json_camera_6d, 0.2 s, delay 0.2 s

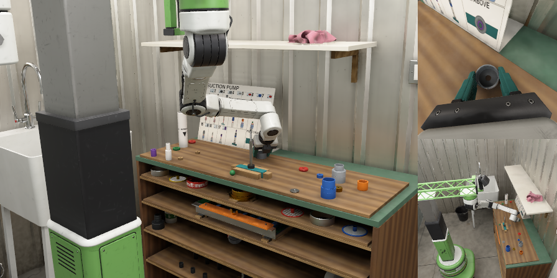R 227 61 1958, -7 51 86, 99 -6 12, 48. Base. Camera 607, -3 -97 -26
{"arm": {"position": [0.227, 0.061, 1.958], "rotation": [-0.112, -0.857, 0.502, 0.991, -0.060, 0.118], "gripper": 0.048}, "base": [0.000, 0.000, 0.000]}

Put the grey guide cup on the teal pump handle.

{"arm": {"position": [0.226, 0.053, 1.955], "rotation": [-0.112, -0.857, 0.502, 0.991, -0.060, 0.117], "gripper": 0.038}, "base": [0.000, 0.000, 0.000]}
